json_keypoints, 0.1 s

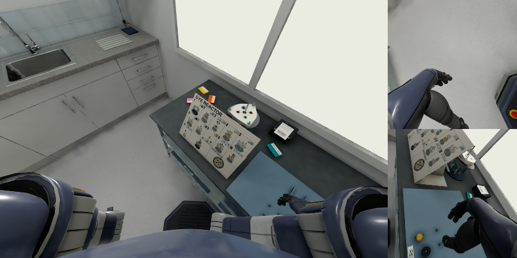R 147 -355 955, 1 0 -100, 100 3 1, 37, tips 15 21 125, 23 73 126, 6 73 125, -10 40 66, -21 39 59. L 29 468 594, -38 -44 -81, -38 -73 57, 96, tips 15 12 123, 21 -106 124, 4 -106 125, -13 -107 122, -28 -104 102. Base. Camera 102 4 1570, 57 2 -82, 4 -100 0
{"right": {"points": [146.1, -355.0, 1074.8, 118.7, -355.4, 954.5, 175.9, -353.7, 955.1], "thumb": [15.1, 20.6, 124.5], "index": [23.4, 72.9, 125.6], "middle": [6.2, 72.7, 125.1], "ring": [-9.9, 40.3, 65.9], "little": [-21.3, 39.1, 59.5]}, "left": {"points": [74.5, 520.7, 691.5, 6.5, 425.7, 627.4, 50.7, 509.8, 560.8], "thumb": [15.1, 12.0, 123.1], "index": [21.1, -105.7, 124.2], "middle": [4.0, -106.2, 125.3], "ring": [-12.5, -106.9, 121.5], "little": [-28.1, -104.4, 102.2]}, "base": [0.0, 0.0, 0.000]}

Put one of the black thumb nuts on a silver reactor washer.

{"right": {"points": [117.9, -364.3, 1030.6, 89.6, -365.6, 910.6, 146.4, -362.3, 910.7], "thumb": [15.0, 20.7, 124.0], "index": [23.9, 72.5, 124.8], "middle": [6.2, 72.9, 125.1], "ring": [-10.0, 40.5, 65.1], "little": [-21.0, 39.2, 59.4]}, "left": {"points": [74.7, 520.7, 691.3, 6.6, 425.6, 627.3, 50.8, 509.7, 560.6]}, "base": [-0.1, 0.0, 0.000]}
